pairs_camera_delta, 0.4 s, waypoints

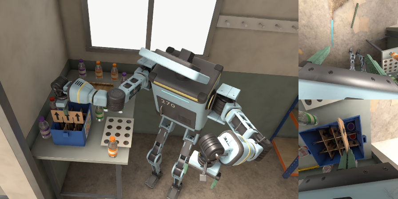R -485 74 1406, -7 74 67, -3 67 -75, 2. L 205 321 986, -7 74 66, -85 -39 35, 110. Base. Camera 1255, 7 -75 -66

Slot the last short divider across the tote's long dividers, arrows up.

R: position x=-6 y=+61 z=+55 rotation rx=+0.0 ry=+0.0 rz=+0.1 grip=+1 | L: position x=+0 y=+0 z=+0 | base forward=+0 left=+0 turn_left=+0.0
